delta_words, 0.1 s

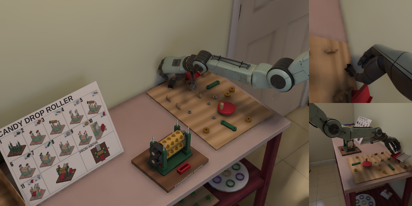R 78 1296 1671, 3 84 54, -95 -14 26, 31, tips 20 31 149, 27 81 150, 5 81 150, -16 82 145. Base. Camera 1358, 0 66 75, 100 0 0

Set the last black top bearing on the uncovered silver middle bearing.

R down 5 open 1t500500500i500499500m500500500r500499500 B500500500
